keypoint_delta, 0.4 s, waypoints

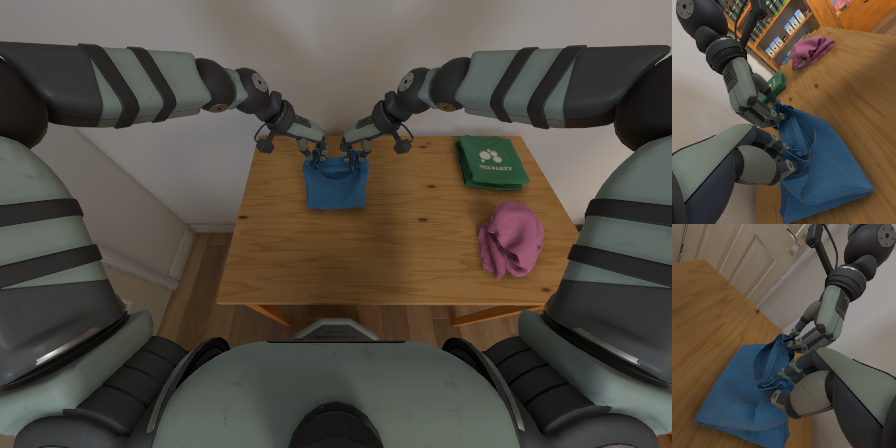R 47 403 411, 0 100 0, -96 0 27, 5, tips 12 33 103, 17 51 105, 3 50 105, -11 46 103. L -56 402 414, 1 100 0, -95 1 -30, 0, tips 13 -40 103, 18 -53 105, 4 -50 105, -11 -47 103. Base. Head 0 60. Camera 563, 0 87 50, 100 0 0

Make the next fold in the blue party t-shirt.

R500578605495500500506500502t502515494i500490496m500496498r500499500 L497579606501500499500500503t502486493i500508497m500506498r500500500 B500500500
